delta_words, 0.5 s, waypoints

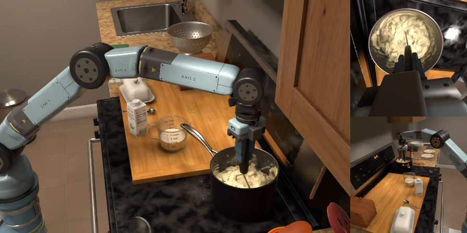R 166 768 994, -4 100 -3, -86 -5 -51, 19. Camera 941, -2 53 85, 100 4 0

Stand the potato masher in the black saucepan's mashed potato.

R right 1 up 2 away 1 tipleft 1 open 37
